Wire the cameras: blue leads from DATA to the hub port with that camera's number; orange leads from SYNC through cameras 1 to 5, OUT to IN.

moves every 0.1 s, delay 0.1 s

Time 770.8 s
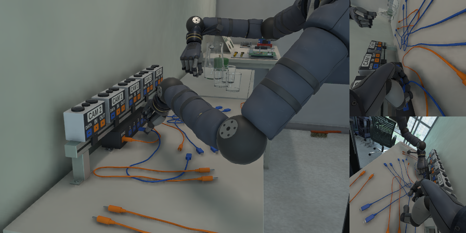C518 R525566575516598493468498405016t517525606i517569608m506544574r490540566l479539559e600522605 L480596504443581513480503402000t517463606i519446608m507456567r490458560l479460555e534561403

hold
hold
hold
L498500500
L496500501501500500500
L492499502
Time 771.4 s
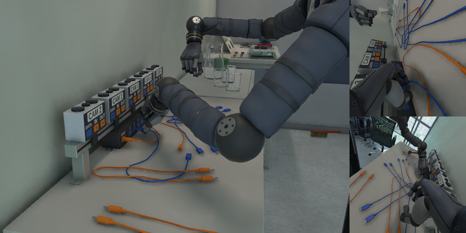C518 R525566575516598493468498405016t517525606i517569608m506544574r490540566l479539559e600522605 L479596504444582514480503402000t517463606i519446608m507456567r490458560l479460555e533560404

L490498501
L488498501500499501500
L486498500r500500499
L487499499i501504499m500500499l500499499
Lt499496499i501505498m500500498r500500498
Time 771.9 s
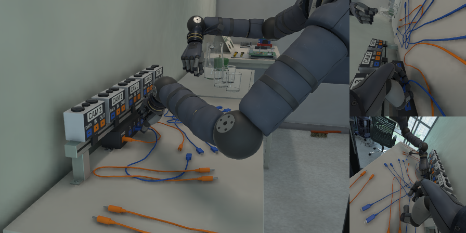C518 R526566575516598493468498405016t517525606i517569608m506544574r490540566l479539559e600522605 L477595505444582514480503402000t519463605i519446607m507456567r490458560l479460554e532560405

Lr500499498l500499498
Lt499495499m500500497r500499498
L488500498i500506498m500499498r500499498l500499498
L486499498t499493498i501507497m500499498
L484499498i501508497
L482498498500498501500r500500499
